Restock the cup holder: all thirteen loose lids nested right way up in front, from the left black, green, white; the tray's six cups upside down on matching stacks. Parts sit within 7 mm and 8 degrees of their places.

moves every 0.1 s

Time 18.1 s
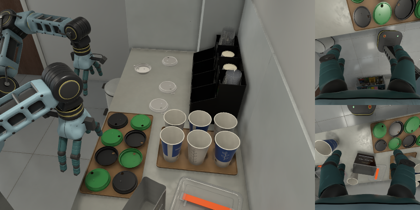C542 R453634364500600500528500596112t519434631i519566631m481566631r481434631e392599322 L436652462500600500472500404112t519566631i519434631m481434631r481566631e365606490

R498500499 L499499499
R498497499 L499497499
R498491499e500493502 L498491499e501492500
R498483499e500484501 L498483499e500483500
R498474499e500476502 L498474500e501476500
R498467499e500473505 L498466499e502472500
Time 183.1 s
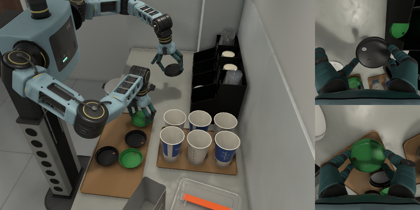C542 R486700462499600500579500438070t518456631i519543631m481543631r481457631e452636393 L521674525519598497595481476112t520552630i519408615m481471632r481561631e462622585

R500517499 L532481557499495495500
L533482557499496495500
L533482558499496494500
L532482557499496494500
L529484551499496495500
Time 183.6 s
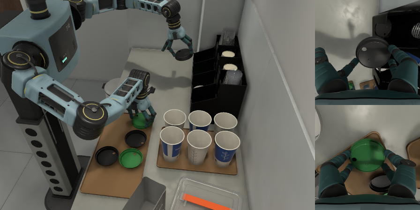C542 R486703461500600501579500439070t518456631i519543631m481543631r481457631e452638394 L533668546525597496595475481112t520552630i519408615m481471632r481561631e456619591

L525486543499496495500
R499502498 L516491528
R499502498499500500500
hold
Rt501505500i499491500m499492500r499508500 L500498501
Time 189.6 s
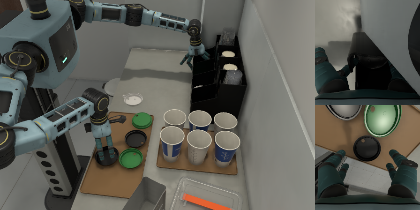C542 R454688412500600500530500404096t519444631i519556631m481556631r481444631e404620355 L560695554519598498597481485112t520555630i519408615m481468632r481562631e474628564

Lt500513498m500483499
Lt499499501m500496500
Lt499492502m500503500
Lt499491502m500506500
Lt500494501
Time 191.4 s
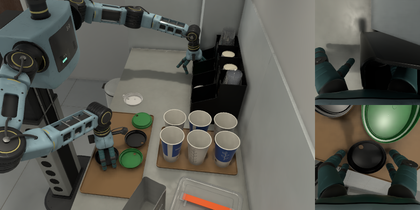C542 R454704412499600500530500404096t519444631i519556631m481556631r481444631e407626356 L555701553513599502598488484112t519556631i519408615m481460631r481563631e474630563

L501501500
L501500500
hold
hold
L497500501
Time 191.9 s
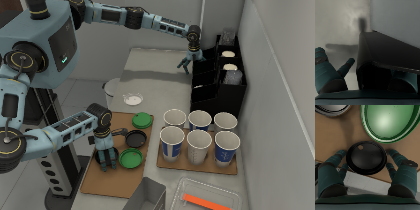C542 R454705411500600500530500404096t519444631i519556631m481556631r481444631e407626356 L556702553513599502598488484112t519556631i519408615m481460631r481563631e474630561

L496500501
hold
hold
hold
hold
Rt500512500i500489500m500489500r500511500 L497485501500500498500t499500500
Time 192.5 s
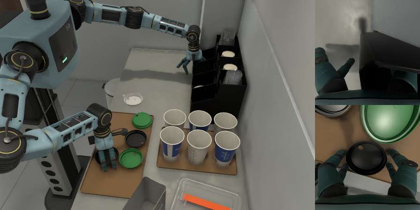C542 R454705411500600500530500404096t519444631i519556631m481556631r481444631e407626356 L555702553513599502598488484112t519556631i519408615m481460631r481563631e474630562

L497470502499500495500t499500501
Rt500507500i500494500m500494500r500506500 L497452504496500489500
R498499501t500501501i500497501m500496501r500503501 L496441505494501484500
Rt500505501i500491501m500489501r500509501 L496434504494501486500t501500500
Rr500509501 L496433500
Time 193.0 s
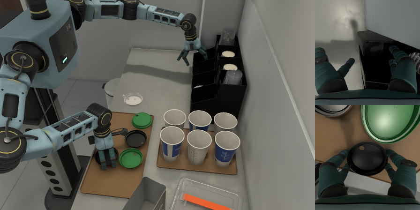C542 R454705412500600500530500404081t519451631i519549632m481550632r481450632e407626356 L555684554527596498595474485112t518556632i519408615m481460631r481563631e467625578

L496441492
L497452486
L497469487
R499499500
R499493500
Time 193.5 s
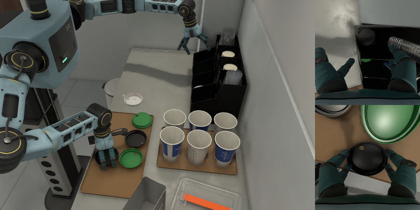C542 R454705411500600500530500404080t519452631i519548632m481549632r481451632e407626356 L554667551529596496594471485112t519556632i519408615m481460631r481563631e466619581

R499484500501500499500
R499472500
R499463500
R499459500
R499462500
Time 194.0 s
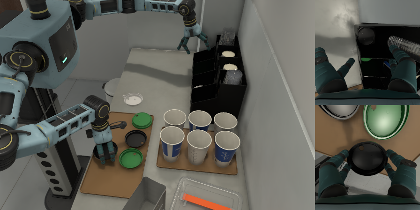C542 R454694412501600501530500404080t519452631i519548632m481549632r481451632e404622355 L554667551529596496594471485112t519556632i519408615m481460631r481563631e466619581

R499473500
hold
hold
L499499500
hold
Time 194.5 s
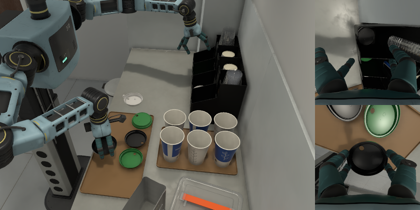C542 R454687412501600501530500404080t519452631i519548632m481549632r481451632e403620355 L554667551529596496594471485112t519556632i519408615m481460631r481563631e466619581

hold
L482495502
L465492501
L449494489500500502500
L443499473501500504500
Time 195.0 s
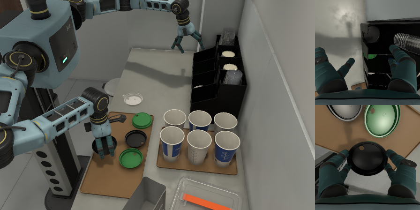C542 R454687412501600501530500404080t519452631i519548632m481549632r481451632e403620355 L544665549529596496594471485112t519556632i519408615m481460631r481563631e461619587

L445507456501501505500
L450513444501501506500
L454516436501502507500e511505488
L455517433501502508500
L455517434501502508500
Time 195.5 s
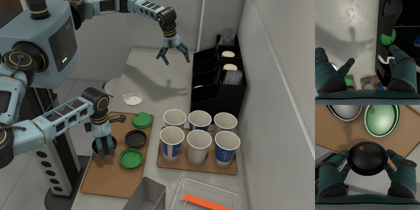C542 R454687411500600501530500404080t519452631i519548632m481549632r481451632e403620355 L525670526522598498596478483112t519556632i519408615m481460631r481563631e461620586

L455517434500502507500
L456518434500502507500
L456517434500502507500
L456517434501501507500
L456517434501501507500
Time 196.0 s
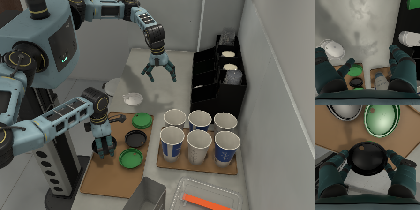C542 R454687411501600500530500404080t519452631i519548632m481549632r481451632e403620355 L507677500512599499597488481112t519556632i519408615m481460631r481563631e470625573

L457517434501502507500
L457517435500502506500
L457517435500502506500
L457516436500502506500e509512444
L461514443500501506500e506509447
